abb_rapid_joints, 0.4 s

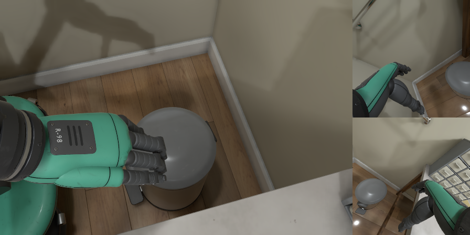R joints 12 78 10 140 58 -77 48, 461 -273 827, 0 0 -100, 100 0 0, 96, tips 15 -12 123, 21 106 124, 4 106 125, -13 107 122, -28 104 102. L joints 42 15 -24 118 8 -100 28, 559 118 766, 0 0 -100, -100 0 0, 96, tips 15 12 123, 21 -106 124, 4 -106 125, -13 -107 122, -28 -104 102. Torso joints 116. Camera 502 -414 1211, 13 42 -90, 96 -27 2
T_ROB_R: MoveAbsJ [12.1,77.9,10.3,140.4,58.2,-76.9,48.5], vmax, fine, tool0;
T_ROB_R: g_MoveTo 96.0;
T_ROB_R: Set_thumb [14.9,-12.0,123.1];
T_ROB_R: Set_index [21.1,105.6,124.2];
T_ROB_R: Set_middle [3.9,106.3,125.3];
T_ROB_R: Set_ring [-12.6,106.7,121.6];
T_ROB_R: Set_little [-28.2,104.3,102.2];
T_ROB_L: MoveAbsJ [41.6,14.6,-23.6,117.8,7.8,-99.6,27.9], vmax, fine, tool0;
T_ROB_L: g_MoveTo 96.0;
T_ROB_L: Set_thumb [15.0,12.0,123.1];
T_ROB_L: Set_index [21.1,-105.7,124.2];
T_ROB_L: Set_middle [4.0,-106.2,125.3];
T_ROB_L: Set_ring [-12.6,-106.9,121.5];
T_ROB_L: Set_little [-28.2,-104.4,102.2];
Set_torso [115.8];

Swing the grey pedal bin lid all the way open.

T_ROB_R: MoveAbsJ [16.0,74.2,-3.2,140.9,49.5,-74.7,65.8], vmax, fine, tool0;
T_ROB_L: MoveAbsJ [41.6,14.6,-23.7,117.7,7.8,-99.6,27.9], vmax, fine, tool0;
